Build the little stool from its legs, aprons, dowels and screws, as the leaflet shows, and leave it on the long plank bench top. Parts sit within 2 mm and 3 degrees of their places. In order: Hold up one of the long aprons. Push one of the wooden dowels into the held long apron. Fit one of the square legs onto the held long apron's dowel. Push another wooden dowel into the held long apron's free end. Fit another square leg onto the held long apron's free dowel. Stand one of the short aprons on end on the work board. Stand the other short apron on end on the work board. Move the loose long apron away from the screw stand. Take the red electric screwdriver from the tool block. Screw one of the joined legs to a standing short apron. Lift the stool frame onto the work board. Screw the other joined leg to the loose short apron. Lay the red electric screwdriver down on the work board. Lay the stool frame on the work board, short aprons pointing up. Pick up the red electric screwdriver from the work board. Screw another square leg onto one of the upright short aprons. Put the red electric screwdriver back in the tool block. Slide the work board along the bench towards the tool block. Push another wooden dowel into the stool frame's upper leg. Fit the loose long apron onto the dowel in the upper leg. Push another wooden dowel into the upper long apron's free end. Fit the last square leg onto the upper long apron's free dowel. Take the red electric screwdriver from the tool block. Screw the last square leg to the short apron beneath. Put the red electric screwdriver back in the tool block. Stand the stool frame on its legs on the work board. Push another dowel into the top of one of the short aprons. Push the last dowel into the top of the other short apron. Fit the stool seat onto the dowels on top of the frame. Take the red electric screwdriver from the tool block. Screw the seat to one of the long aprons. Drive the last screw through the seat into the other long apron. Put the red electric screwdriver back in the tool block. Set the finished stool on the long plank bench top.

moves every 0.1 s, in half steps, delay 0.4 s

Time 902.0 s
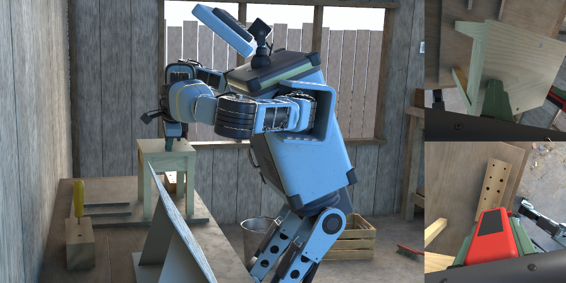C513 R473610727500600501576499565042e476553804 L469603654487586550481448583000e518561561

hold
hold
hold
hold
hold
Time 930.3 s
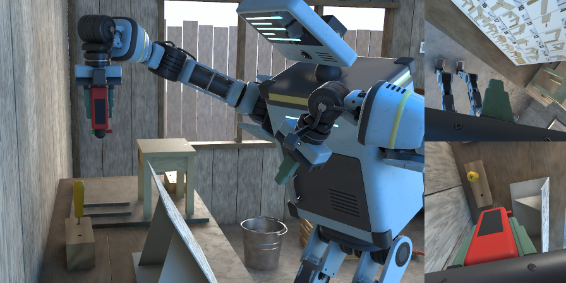C513 R431567574500600500596500527042e470535637 L541590522464586537443448564000e631556472

R471580492
R483544494500498502500
hold
R500496500
hold
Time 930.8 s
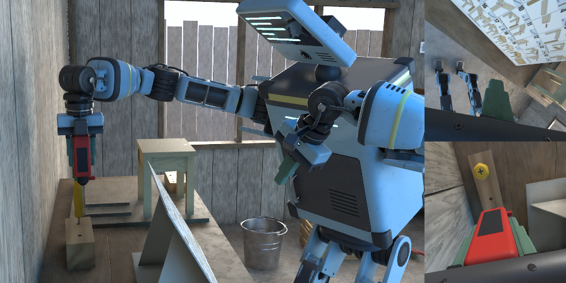C513 R420597571500600501596499528042e466549632 L541590522464586537443448564000e631556472

hold
hold
R500514502500502498500
R500530502
R501532504
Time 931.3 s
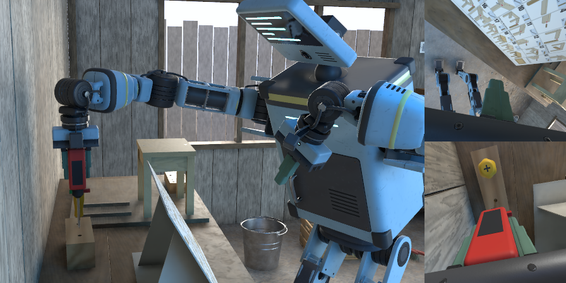C513 R418603570500600501596500529042e466553630 L541590522464586537443448564000e631556472

R500522502
R502518502
R502518500
R500512502
hold
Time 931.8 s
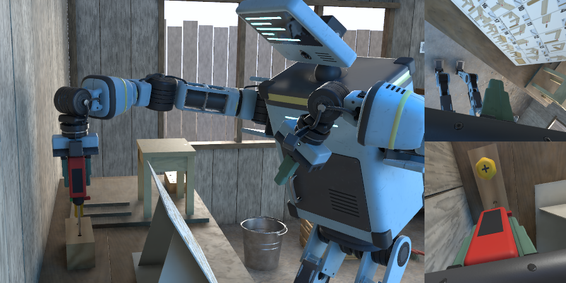C513 R417609571500600501596499528042e465555631 L541590522464586537443448564000e631556472

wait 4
R500496502
hold
hold
R500520502e499504496
R500544502e500512498
R502558502
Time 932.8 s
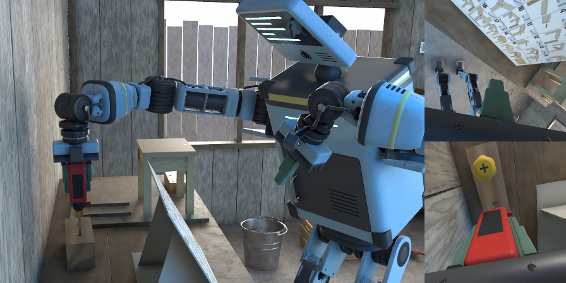C513 R418612571501600500596499528042e465557632 L541590522464586537443448564000e631556472

R502552502
R500532502
hold
hold
hold
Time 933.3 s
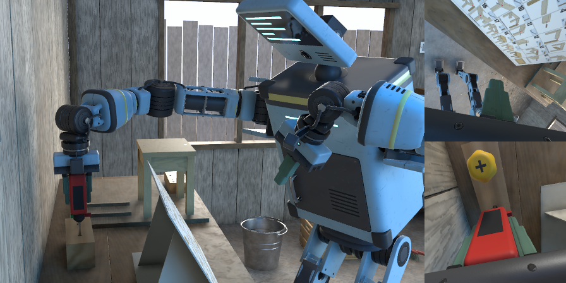C513 R418623571500600500596500528042e464561632 L541590522464586537443448564000e631556472

R500500502502500500533 L483496524495500495500
R500496502 L464492551489500489500
R500470500 L447490574484500484500
R500440500 L438488583481500480500e366440538
R500410498 L437486587479500481500e360434557
